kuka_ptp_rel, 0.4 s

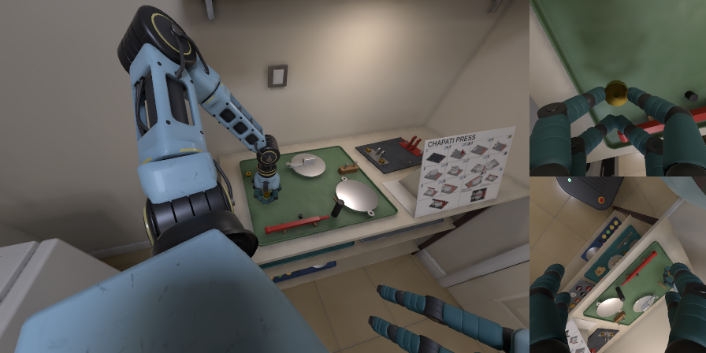R joints 142 45 -105 137 -46 59 144, 264 -25 1157, 1 39 -92, -48 81 34, 112, tips 19 -66 131, 19 66 131, -19 66 131, -19 -66 131. L joints -8 126 -33 128 -79 37 -12, 301 417 909, 0 0 -100, 81 -59 0, 19, tips 18 16 130, 19 -19 131, -19 -8 131, -19 3 130. Torso joints 735. Base. Head 60 46. Camera 93 72 1437, 35 60 -72, 87 -50 0

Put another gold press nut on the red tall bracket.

R: PTP_REL {A1 -0.06, A2 -0.15, A3 -0.09, A4 0.02, A5 -0.14, A6 -0.16, A7 0.08}
L: PTP_REL {A1 2.28, A2 -2.21, A3 -0.75, A4 -5.59, A5 4.61, A6 3.68, A7 3.35}
L: GRIP(4.1)
SET_torso({t1 0.8})
